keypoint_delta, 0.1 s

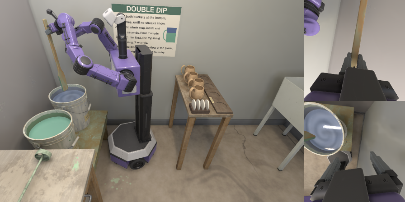R -681 658 1449, 0 100 0, -32 0 95, 94. L -688 345 1209, -82 45 36, -40 0 -92, 21. Base. Camera 1629, 3 60 80, 100 -5 0

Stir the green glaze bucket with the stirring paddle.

R500500499 L496501512513499529498499490
